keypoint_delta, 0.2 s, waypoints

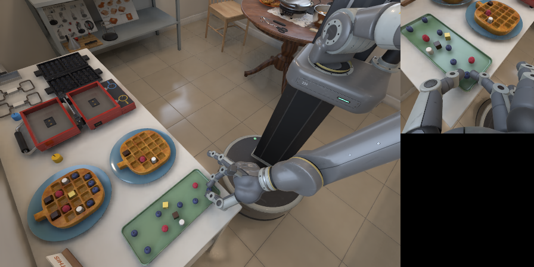R 65 597 244, -71 69 13, 14 -4 99, 10, tips 0 -18 176, 30 111 167, 0 15 178, -30 110 168. Camera 635, 4 79 61, 100 -5 0

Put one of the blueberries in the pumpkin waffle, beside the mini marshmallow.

R490473510502500505499501485t500504499i500498501m500494498r500499500
